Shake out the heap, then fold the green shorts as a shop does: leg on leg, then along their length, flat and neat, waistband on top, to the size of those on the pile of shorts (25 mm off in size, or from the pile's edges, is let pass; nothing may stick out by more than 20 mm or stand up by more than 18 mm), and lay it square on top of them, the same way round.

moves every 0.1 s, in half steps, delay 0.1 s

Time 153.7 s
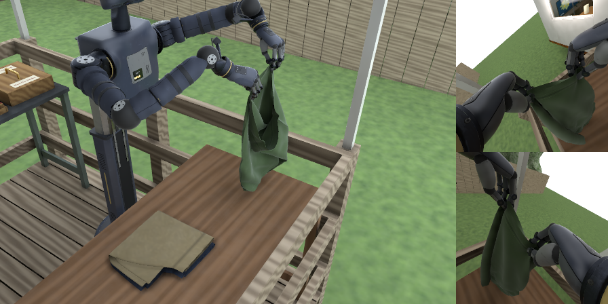C536 R522674579524590536597478492000t517550620i523559626m504554624r487552621l472553609e423671531 L540661606504599484427514567000t515444618i522439627m502442626r487449621l472447610e510645706

R503528508519500490500
R503528511519500490500
R503526511518500491500
R505526512518500491500
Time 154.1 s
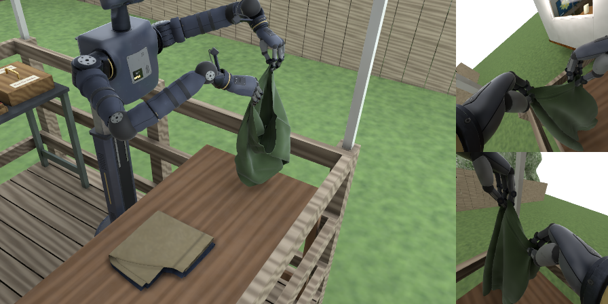C536 R524680582530583548595472488000t517550620i523559626m504554624r487552621l472553609e419680530 L540661606504599484427514567000t515444618i522439627m502442626r487449621l472447610e510645706

R506524510515500492500
R506522510513500493500
R504518509513500493500
R502514510510500494500
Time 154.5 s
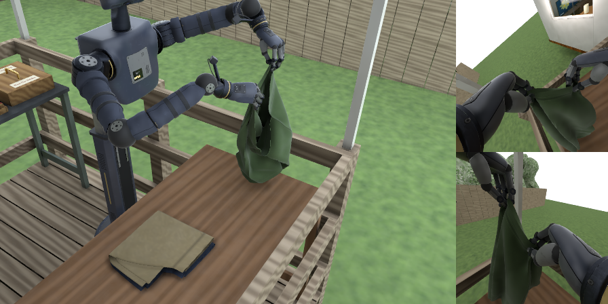C536 R525684584535575556593468485000t517550620i523559626m504554624r487552621l472553609e418687531 L540662606504599484427514567000t515444618i522439627m502442626r487449621l472447610e510645706

R501512507507500495500e494510499
R502510505506500497500t503528482m501492496e496508500
Rt502519489i497479491m501494497r500501500l500502500
Rt499499500i498491497m500501500r500506500l500506500
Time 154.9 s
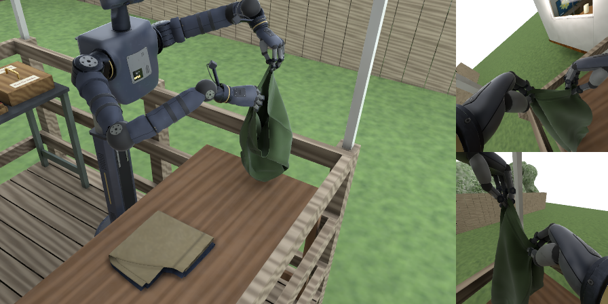C536 R526685586537571559593466484000t517550620i523559626m504554624r487552621l472554609e417689531 L540662606504599484427514567000t515444618i522439627m502442626r487449621l472447610e510645706

Rt498484504i498500499m500506501r500509500l501507500
Rt497481504i498501499m500507501r500508500l501506500
Rt498481504i499502499m500507501l500505500
Rt499491502m500502501
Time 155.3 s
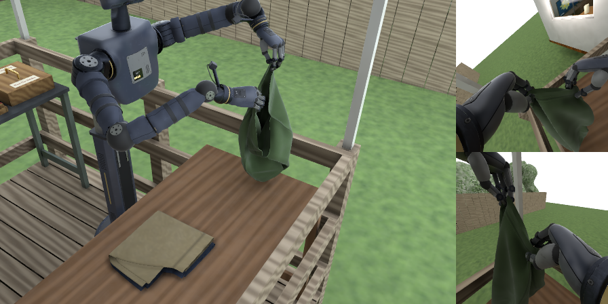C536 R526686585537572559593466483012t515533624i521560625m504561625r487561621l473561609e417689531 L540661606504599484427514567000t515444618i522439627m502442626r487449621l472447610e510645706

Rt500499500
Rt500499500i500503501m500502500r500504500l500504500
hold
Ri500502500
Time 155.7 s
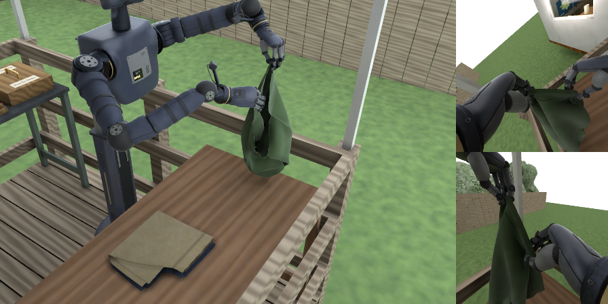C536 R526686585537572559593466483018t515530625i521563626m504563625r487564621l472566609e417689531 L540661606504599483427514567000t515444618i522439627m502442626r487449621l472447610e510645706

hold
Rt500497500i500503500m500503500r500503500l500503500
Ri500504500m500504500l500504500
Rl500503500
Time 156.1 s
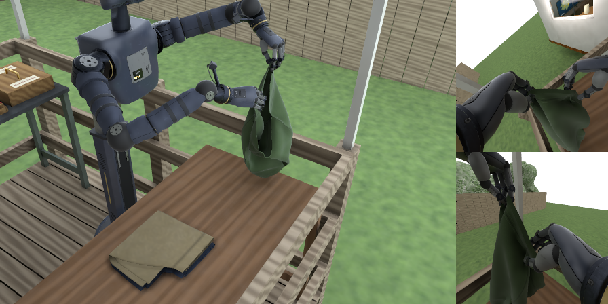C536 R526686585537572559593466484024t515527625i521566625m504566625r487567621l472569609e417689531 L540661606504599483427514567000t515444618i522439627m502442626r487449621l472447610e510645706

hold
Rt500497500i500503500m500503500r500503500l500503500
Rt500496500i500503500m500503500r500504500l500504500
Rl500503500
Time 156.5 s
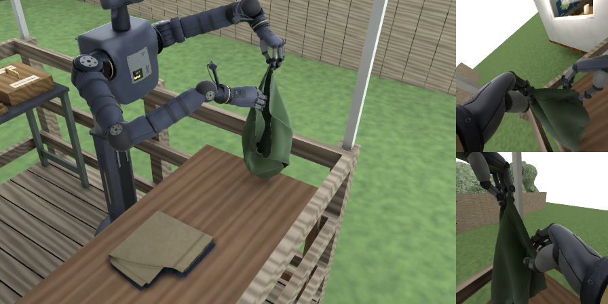C536 R526686585537572559593466484030t514525625i521570625m504570625r487570621l472572609e417689531 L540661606504599483427514567000t515444618i522439627m502442626r487449621l472447610e510645706

hold
Rt501497500i500503500m500503500r500503500l500503500
Rt501496500i500504500m500504500r500503500
Rl500503500
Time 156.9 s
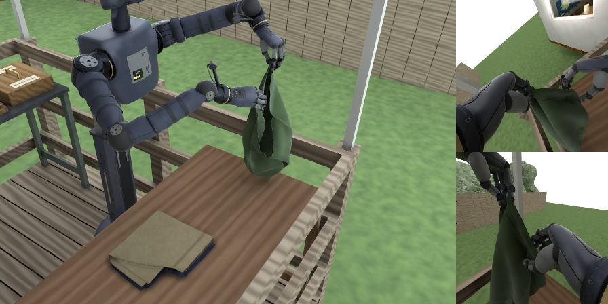C536 R526686585537572559593466484037t515521625i521573625m504573625r487573622l472575609e417689531 L540661606504599483427514567000t515444618i522439627m502442626r487449621l472447610e510645706

Rt500498500
Rt500497500i500503500m500503500r500504500l500504500
Rt500496500i500503500m500503500
Rt500497500
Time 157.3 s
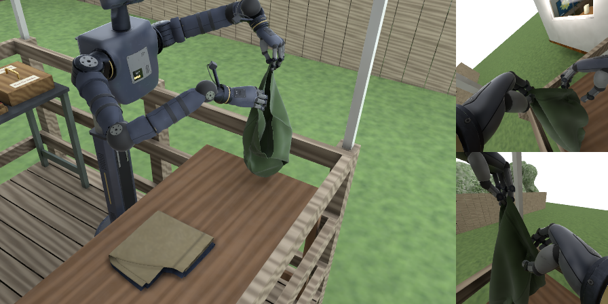C536 R526686585537572559593466484044t515518625i521576625m504576625r487577622l472579609e417689531 L540661606504599483427514567000t515444618i522439627m502442626r487449621l472447610e510645706

hold
Rt500497500i500503500m500503500r500503500l500503500
Rt500496500i500504500m500504500r500504500l500504500
Ri500503500
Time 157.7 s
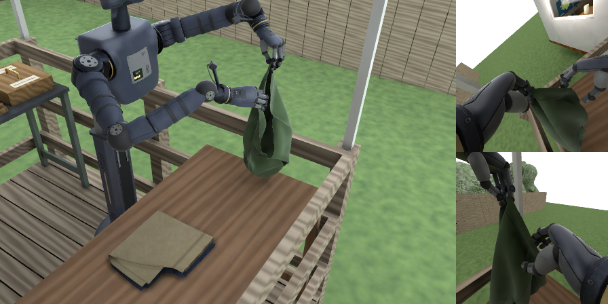C536 R526686585537572559593466484050t515514625i521579625m504580625r487580622l472582610e417689531 L540661606504599483427514567000t515444618i522439627m502442626r487449621l472447610e510645706

hold
Rt500497500i500503500m500503500r501503500l500503500
Rt500497500i500504500m500503500r501503500
Rt500497500i500503500
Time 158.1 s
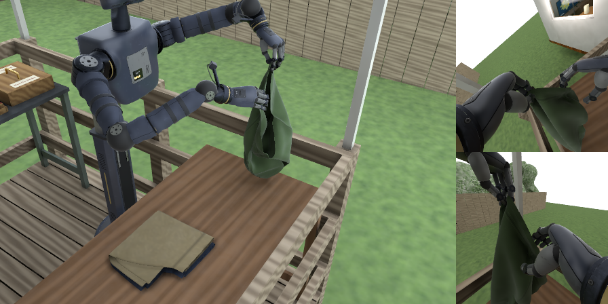C536 R526686585537572559593466484057t515511625i521583625m504583625r488584622l472586609e417689531 L540661606504599483427514567000t515444618i522439627m502442626r487449621l472447610e510645706

hold
hold
hold
hold
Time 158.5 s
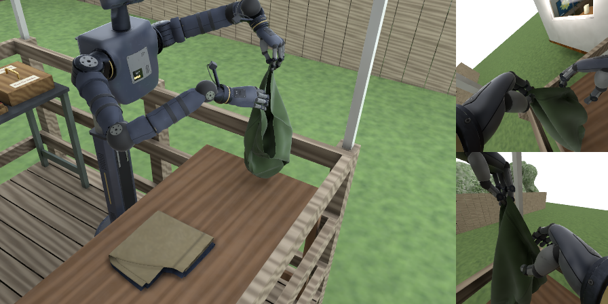C536 R526686585537572559593466484059t515510625i521584625m504584625r488584621l472587609e417689531 L540661606504599483427514567000t515444618i522439627m502442626r487449621l472447610e510645706

R493488492
R489478483
R485472476
R482470470
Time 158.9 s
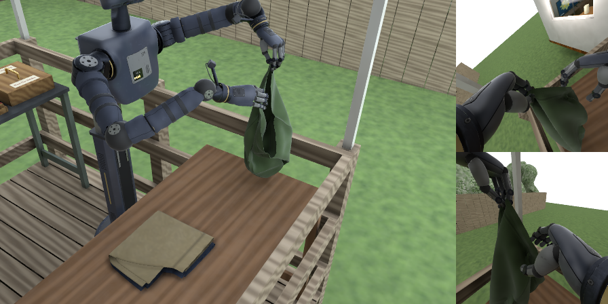C536 R524682582537572559593466483059t515510625i521584625m504584625r488584621l472587609e415688529 L540661606504599483427514567000t515444618i522439627m502442626r487449621l472447610e510645706

R481468467
R479466467
R477468466
R475472462t500499500i500501500m500501500r500501500l500501500
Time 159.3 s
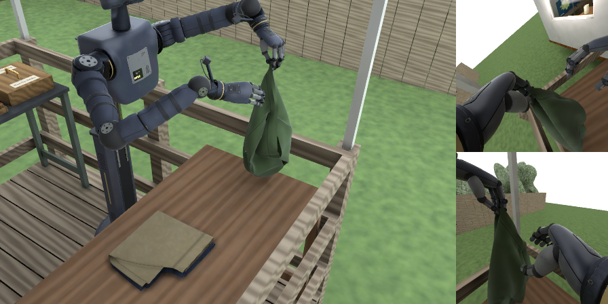C536 R520676575537572559593466483059t515509625i521584625m504584625r488584621l472587609e411685526 L540661606504599483427514567000t515444618i522439627m502442626r487449621l472447610e510645706

R475480462497498501500
R475488462495498502500t500496500i500504500m500504500r500504500l500504499
R473494466489494503500
R468498470484490505500t500496500i500504500m500504500r500504500l501502500
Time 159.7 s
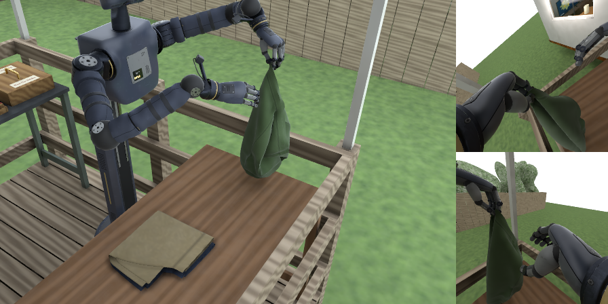C536 R514673567535575557593466487065t515507625i521587625m504587625r488588622l472590609e406683523 L540661606504599483427514567000t515444618i522439627m502442626r487449621l472447610e510645706

R461500475481488506500t500495500i500504500m500505500r500505500l501503499
R456504477478486507500i500504500l500503499
R450508483478486507500t500494500i500506500m500506500r500506500l500505498
R446514487479488505500l499505498
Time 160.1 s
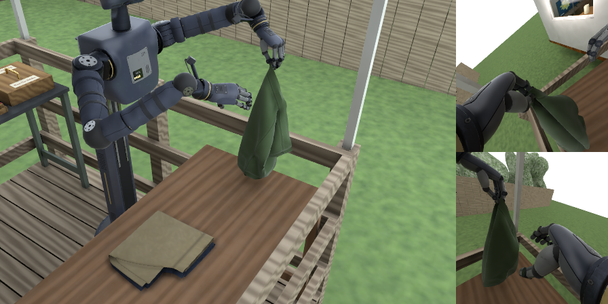C536 R505675561526584548595470501076t515501625i521592625m504592625r488593622l473593608e400680521 L540661606504599483427514567000t515444618i522439627m502442626r487449621l472447610e510645706

R442518490479488505500t500494500i500506500m500506500r500506500l500505498
R442522495481488506500l500504498
R442526499481488506500t500495500i500505500m500505500r500505500l500505497e452496488
R442528503481488506500t500496500i500504500m500505500r500504500l499505498e455494490
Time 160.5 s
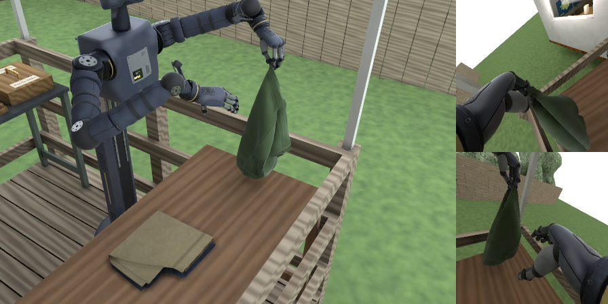C536 R492681559519591536596474514089t515495625i521599625m504598625r488599622l473597606e391679518 L540661606504599483427514567000t515444618i522439627m502442626r487449621l472447610e510645706

R444530504484490505500t500496499i500504500m500505500r500505500l499505497e456498493
R447532506487492504500t501496499i500503499m500505500r500505500l499506497e455502495
R452532506488492505500i500502499e457502496
R456530506488492505500t500497499i500503499m500503500r500503500
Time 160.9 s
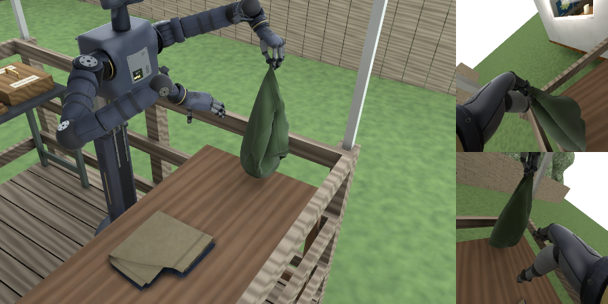C536 R480688560514595527595479523096t515490624i521601626m503605625r488605622l472604603e381679517 L540661606504599483427514567000t515444618i522439627m502442626r487449621l472447610e510645706

R462528507489494503500
R469524507492494503500l500501500
R482512504t500499500
R495502502
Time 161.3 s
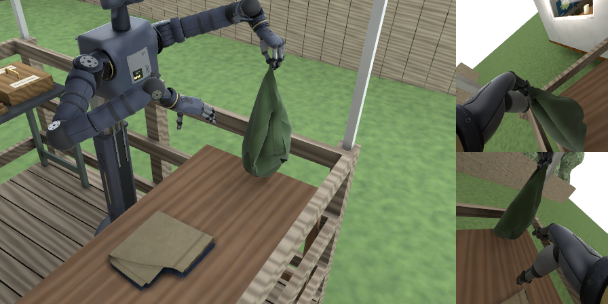C536 R473694561511597522595483528096t515488623i521605624m503606626r488607622l472603603e376679517 L540661606504599483427514567000t515444618i522439627m502442626r487449621l472447610e510645706

hold
hold
hold
hold
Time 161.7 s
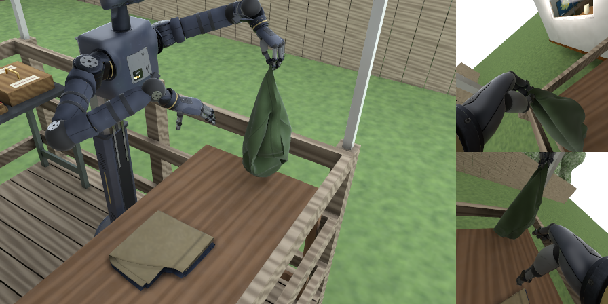C536 R474694561511597522595483528096t515488623i521605624m503606626r488607622l472603603e376679517 L540661606504599484427514567000t515444618i522439627m502442626r487449621l472447610e510645706

hold
hold
hold
hold
